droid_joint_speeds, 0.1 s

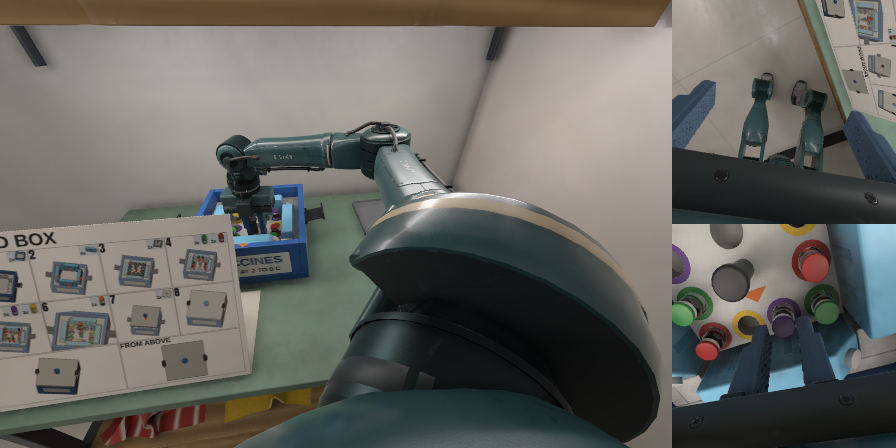R joints 88 60 -93 83 -91 86 80, 503 -394 902, -1 -1 -100, -84 -54 1, 23. L joints 114 22 -78 76 108 -115 60, 470 103 1190, 0 0 -100, 0 -100 0, 110. Torso joints 368. Base. Head -59 38. Camera 74 -74 1309, 41 -68 -61, -86 -51 0

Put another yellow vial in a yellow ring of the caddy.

[0.25, 0.17, 0.13, 0.17, 0.08, 0.36, 0.00, 0.79, 0.00, 0.00, 0.00, 0.00, 0.00, 0.00, 0.00, 0.00, 0.000, 0.000, 0.000, 0.00, 0.00, 0.00]
